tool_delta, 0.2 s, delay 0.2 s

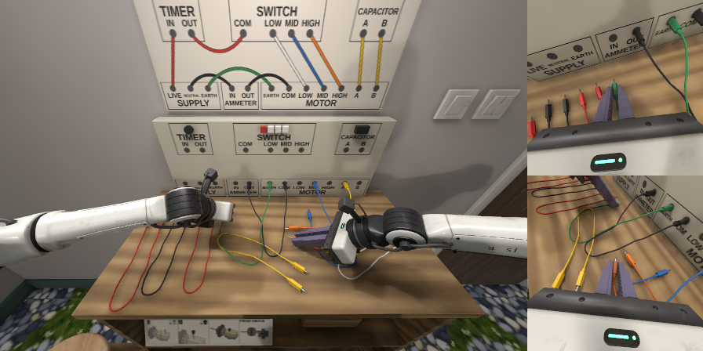R 102 446 314, -62 68 39, 53 0 85, 12. L -131 446 417, 10 76 64, 99 0 -16, 12. Base. Head 1 35. Camera 1323, 0 57 82, 100 0 0

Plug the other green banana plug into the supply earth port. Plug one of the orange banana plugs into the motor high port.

R500500501500500500488 L529491460502500497488 B500500500
